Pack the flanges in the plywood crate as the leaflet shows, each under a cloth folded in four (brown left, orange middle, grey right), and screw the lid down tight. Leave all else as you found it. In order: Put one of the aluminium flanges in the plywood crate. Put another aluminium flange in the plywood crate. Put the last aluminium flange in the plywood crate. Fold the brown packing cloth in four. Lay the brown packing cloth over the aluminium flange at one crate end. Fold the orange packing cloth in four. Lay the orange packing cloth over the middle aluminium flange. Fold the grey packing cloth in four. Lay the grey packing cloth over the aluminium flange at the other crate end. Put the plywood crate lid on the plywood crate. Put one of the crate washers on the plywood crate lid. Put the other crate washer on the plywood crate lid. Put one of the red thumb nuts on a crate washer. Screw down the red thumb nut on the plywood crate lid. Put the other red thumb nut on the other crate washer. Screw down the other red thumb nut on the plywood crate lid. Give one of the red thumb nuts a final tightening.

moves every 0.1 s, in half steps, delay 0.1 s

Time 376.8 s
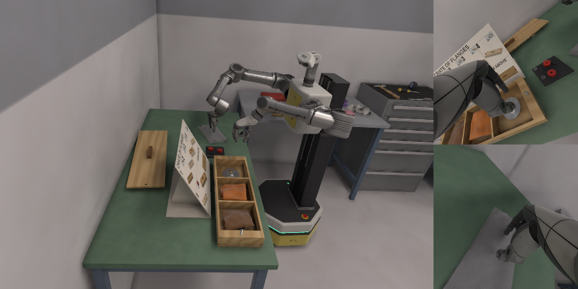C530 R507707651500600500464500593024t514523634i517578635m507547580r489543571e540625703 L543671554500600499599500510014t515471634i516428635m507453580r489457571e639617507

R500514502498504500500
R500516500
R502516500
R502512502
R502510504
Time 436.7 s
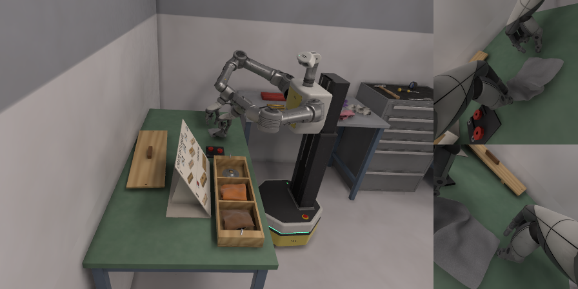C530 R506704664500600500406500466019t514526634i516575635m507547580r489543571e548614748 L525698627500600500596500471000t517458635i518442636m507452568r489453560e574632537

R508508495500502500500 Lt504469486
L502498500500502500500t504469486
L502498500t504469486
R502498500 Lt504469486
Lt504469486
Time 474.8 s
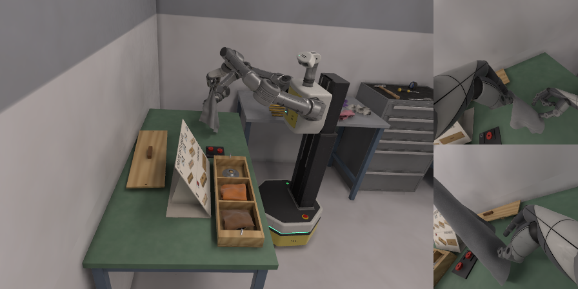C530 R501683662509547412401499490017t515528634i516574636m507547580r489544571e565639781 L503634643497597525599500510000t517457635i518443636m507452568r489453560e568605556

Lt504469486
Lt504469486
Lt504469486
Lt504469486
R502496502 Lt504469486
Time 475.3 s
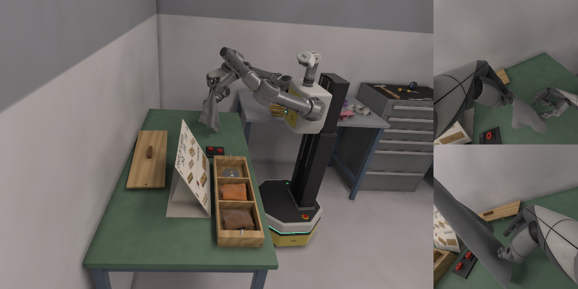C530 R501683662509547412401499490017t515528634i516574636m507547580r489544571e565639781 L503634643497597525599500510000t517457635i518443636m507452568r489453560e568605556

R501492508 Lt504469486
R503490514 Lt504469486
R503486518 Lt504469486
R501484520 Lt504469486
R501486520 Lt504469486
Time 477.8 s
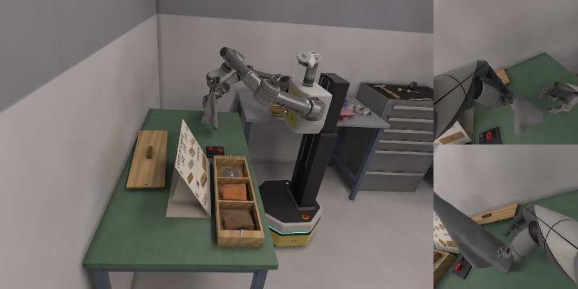C530 R500679670509547412400499490017t515528634i516574636m507547580r489544571e571647787 L503634643497597525599500510000t517457635i518443636m507452568r489453560e568605556

Lt504469486
Lt504469486
Lt504469486
Lt504469486
Lt504469486
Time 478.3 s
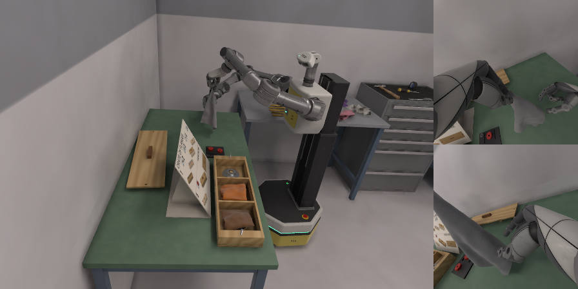C530 R500679670509547412400499490017t515528634i516574636m507547580r489544571e571647787 L503634643497597525599500510000t517457635i518443636m507452568r489453560e568605556

Lt504469486
Lt504469486
R504498500 L502498500t504469486
R504496506504498500500 L502496502500502500500t504469486
R503494514508498501500 L499494508500504500500t504469486
R502492522510500501500 L497492514498508502500t504469486
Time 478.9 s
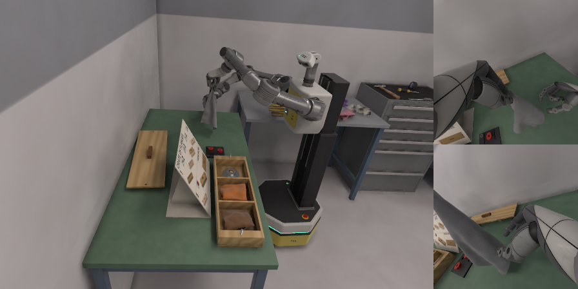C530 R500678672509549414401500489017t515528634i516574636m507547580r489544571e572646787 L503634644498597525600500509000t517457635i518443636m507452568r489453560e568605557

R504490530514498503500 L495492518496510502500t504469486
R505488538518498503500 L492490522496514502500t504469486
R505488546520498503500 L492488527496516500500t504469486
R504486548520496503500 L492488529496516500500t504469486
R504486548522496502500e519470513 L492488529496518502500t504469486
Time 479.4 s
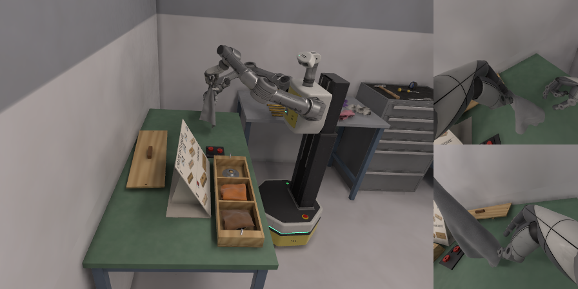C530 R501677683509562422401499487017t515528634i516574636m507547580r489544571e577640792 L500632651501598521600500496000t517457635i518443636m507452568r489453560e565605564

R503486546522498502500 L490488527496518502500t504469486
R503486546522498502500 L492490527496516502500t504469486
R505488546522498502500 L492490527496516502500t504469486
R505488546522496504500 L492490529496516502500t504469486
R507490547522496504500 L492490529496516502500t504469486
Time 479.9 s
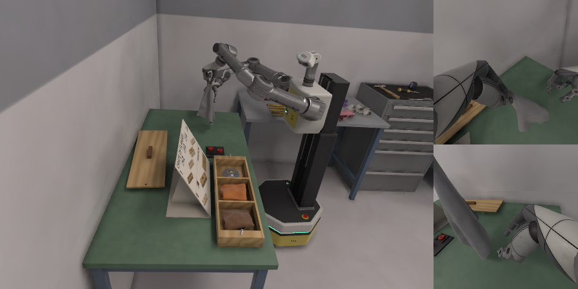C530 R502674697509577436401500485017t515528634i516574636m507547580r489544571e583632795 L497629659503599516598500480000t517457635i518443636m507452568r489453560e562605572

R507490543522498504500 L490492529496518502500t504469486
R509492541522498504500 L492494529496518502500t504469486
R511496539522496504500 L492496529496516504500t504469486
R511496537520496503500 L492498531496516504500t504469486
R511498535520496503500 L492500531496516504500t504469486
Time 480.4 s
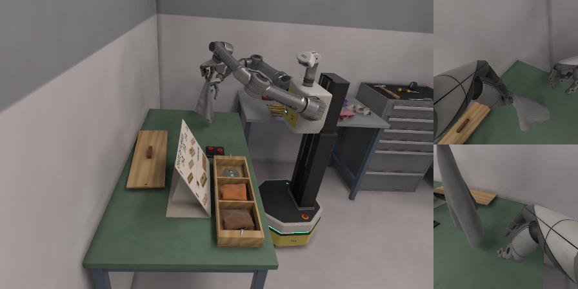C530 R503674709508588452402499482017t515528634i516574636m507547580r489544571e588626797 L494628668504599511593500464000t517457635i518443636m507452568r489453560e559605582

R513500535522496504500 L492500531496516504500t504469486
R513500535522496504500 L492500531494516504500t504469486
R514500533522496506500 L494500532494516504500t504469486
R513500535522496506500 L494500532496516506500t504469486
R513500535522496504500 L492500531496516506500t504469486
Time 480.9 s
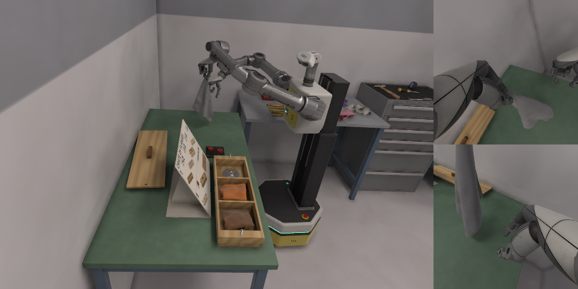C530 R506675720505595470402499479017t515528634i516574636m507547580r489544571e593623799 L491629677502600505587500450000t517457635i518443636m507452568r489453560e557606593

R514500533520496503500 L492502529496516504500t504469486
R512500527518496503500 L494502526496514502500t504469486
R510498523516496503500 L496500522498512504500t504469486
R509498517512498501500 L497498514498508504500t504469486
R505498510508498501500 L499498508500504502500t504469486
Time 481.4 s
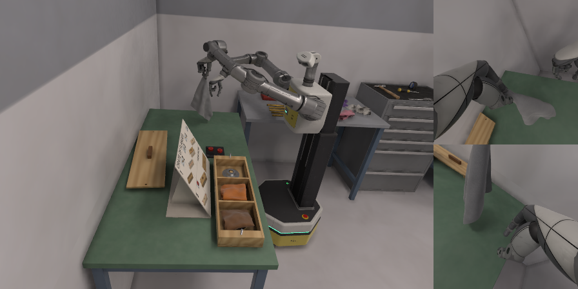C530 R509675728504599485403500476017t515528634i516574636m507547580r489544571e596621800 L489630683500600501580500440000t517457635i518443636m507452568r489453560e557607602

L502498502500502500500t504469486
Lt504469486
Lt504469486
R504496498 Lt504469486
Lt504469486
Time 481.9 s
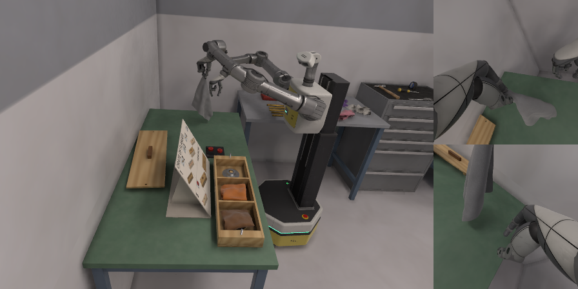C530 R509675729504599487403500475017t515528634i516574636m507547580r489544571e597621800 L488630684500600501580500440000t517457635i518443636m507452568r489453560e557607602

Lt504469486
Lt504469486
Lt504469486
Lt504469486
Lt504469486
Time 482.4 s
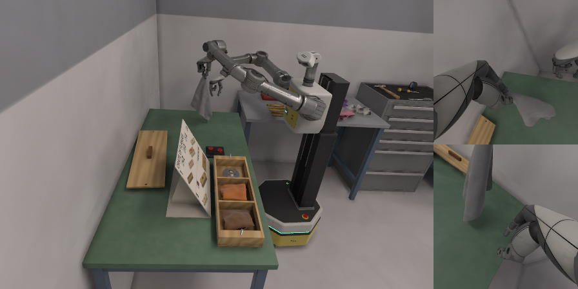C530 R509675729504599487403500475017t515528634i516574636m507547580r489544571e597621800 L488630684500600501580500440000t517457635i518443636m507452568r489453560e557607602

R502498498 L504498496t504469486
L506498496t504469486
R500498498 Lt504469486
Lt504469486
Lt504469486
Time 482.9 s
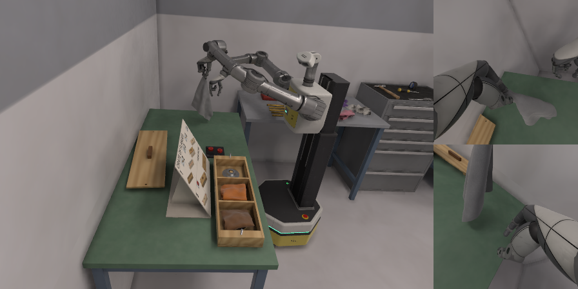C530 R509675729504599487403500475017t515528634i516574636m507547580r489544571e596621800 L489630684500600501580500440000t517457635i518443636m507452568r489453560e557607602

Lt504469486
Lt504469486
Lt504469486
Lt504469486
Lt504469486
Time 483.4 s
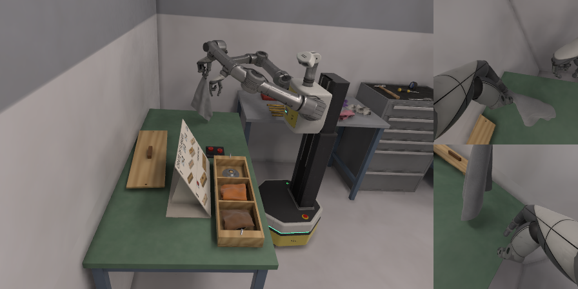C530 R509675729504599487403500475017t515528634i516574636m507547580r489544571e596621800 L489630684500600501580500440000t517457635i518443636m507452568r489453560e557607602

Lt504469486
Lt504469486
Lt504469486
Lt504469486
Lt504469486
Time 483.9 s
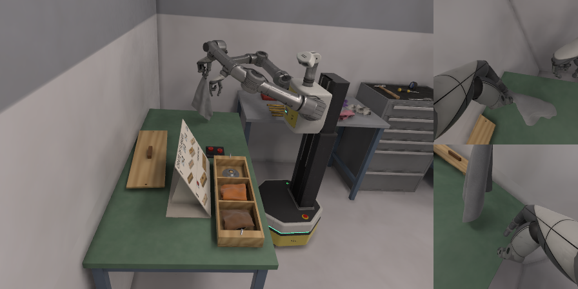C530 R509675729504599487403500475017t515528634i516574636m507547580r489544571e596621800 L489630684500600501580500440000t517457635i518443636m507452568r489453560e557607602

Lt504469486
Lt504469486
Lt504469486
Lt504469486
Lt504469486
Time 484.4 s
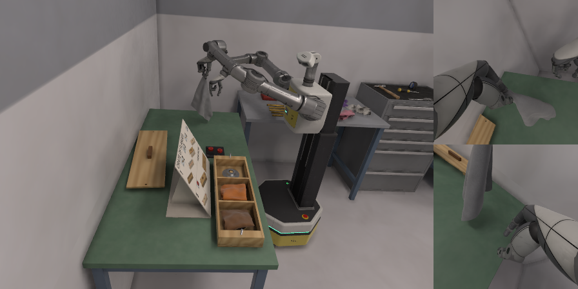C530 R509675729504599487403500475017t515528634i516574636m507547580r489544571e596621800 L489630684500600501580500440000t517457635i518443636m507452568r489453560e557607602

Lt504469486
Lt504469486
Lt504469486
Lt504469486
Lt504469486
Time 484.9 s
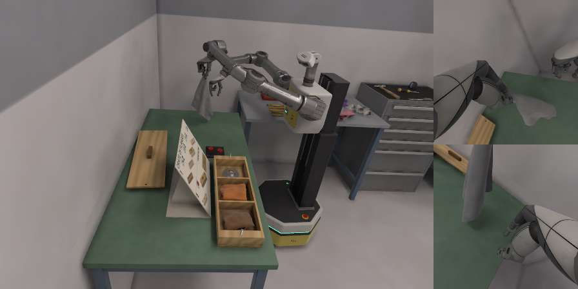C530 R509675729504599487403500475017t515528634i516574636m507547580r489544571e596621800 L489630684500600501580500440000t517457635i518443636m507452568r489453560e557607602

Lt504469486
Lt504469486
Lt504469486
Lt504469486
Lt504469486
Lt504469486
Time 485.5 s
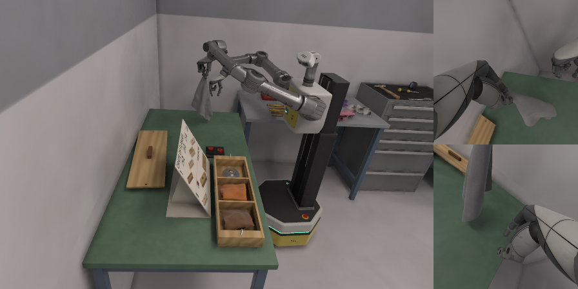C530 R509675729504599487403500475017t515528634i516574636m507547580r489544571e596621800 L489630684500600501580500440000t517457635i518443636m507452568r489453560e557607602

Lt504469486
Lt504469486
Lt504469486
Lt504469486
R502498498 L506502496t504469486
R498498498502502502500 L510506495t504469486
R496498496504502502500 L513514493t504469486
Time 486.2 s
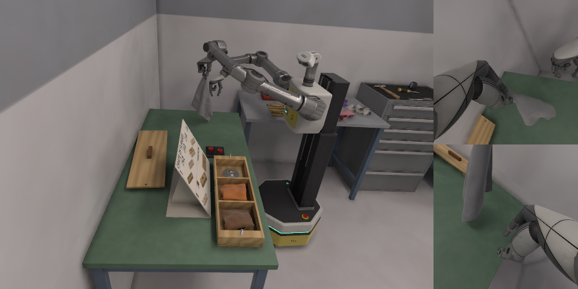C530 R508676729503599487403500475017t515528634i516574636m507547580r489544571e596621800 L490630684500600501580500440000t517457635i518443636m507452568r489453560e557608601

R494498494504500502500 L517520493t504469486
R493498491506500502500e483496491 L523526492t504469486
R491498487506500502500 L527528488t504469486
R493496481506500502500 L531528484t504469486
R495496480506498502500 L534526480t504469486
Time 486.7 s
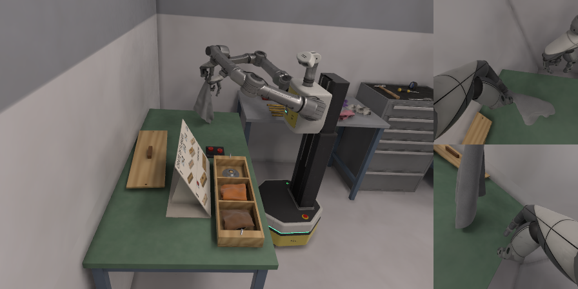C530 R506676727502600492403499476017t515528634i516574636m507547580r489544571e592620798 L495638681500600501580501440000t517457635i518443636m507452568r489453560e556611592

R497498480506498502500 L536524481t504469486
R497498480506498500500 L534524478t504469486
R495498480506498500500 L534522478t504469486
R495496480504498502500 L534522478t504469486
R497498480504498502500 L534522478t504469486
